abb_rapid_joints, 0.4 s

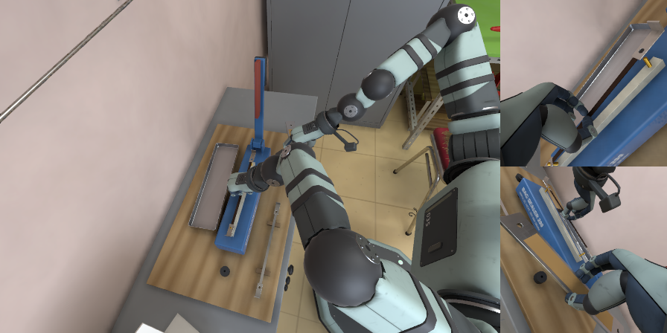R joints 142 47 51 129 41 11 -41, 478 -136 136, 18 4 -98, 86 48 18, 25, tips 12 20 104, 19 58 105, 5 58 105, -8 36 47. L joints 126 3 57 87 62 2 1, 584 34 105, 4 1 -100, -99 -16 -4, 0, tips 15 -32 90, 16 -47 92, 5 -37 55, -8 -35 49. Torso joints 609. Base. Camera 374 297 734, 30 -46 -83, -90 -42 -9
T_ROB_R: MoveAbsJ [142.1,47.2,51.0,129.4,41.4,10.7,-40.8], vmax, fine, tool0;
T_ROB_R: g_MoveTo 24.7;
T_ROB_R: Set_thumb [12.1,20.3,104.3];
T_ROB_R: Set_index [18.9,57.6,105.1];
T_ROB_R: Set_middle [5.1,57.6,105.0];
T_ROB_R: Set_ring [-8.5,35.9,47.1];
T_ROB_L: MoveAbsJ [125.8,3.2,57.0,86.6,62.5,2.3,1.4], vmax, fine, tool0;
T_ROB_L: g_MoveTo 0.0;
T_ROB_L: Set_thumb [14.6,-31.8,90.4];
T_ROB_L: Set_index [15.6,-47.3,91.7];
T_ROB_L: Set_middle [5.4,-37.4,55.2];
T_ROB_L: Set_ring [-8.3,-35.2,49.2];
Set_torso [609.2];
Set_base [0.0,0.0,0.0];

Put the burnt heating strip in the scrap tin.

T_ROB_R: g_MoveTo 10.2;
T_ROB_R: Set_thumb [13.2,39.2,98.6];
T_ROB_R: Set_index [18.1,47.9,102.4];
T_ROB_R: Set_middle [4.5,48.5,101.8];
T_ROB_R: Set_ring [-8.4,35.5,47.5];
T_ROB_L: MoveAbsJ [126.1,3.4,57.1,86.7,62.5,2.1,1.2], vmax, fine, tool0;
T_ROB_L: Set_thumb [15.3,-35.2,88.3];
T_ROB_L: Set_index [16.3,-43.1,89.5];
T_ROB_L: Set_middle [5.4,-37.0,55.0];
T_ROB_L: Set_ring [-8.2,-34.5,48.9];
Set_base [-0.2,-0.2,0.0];
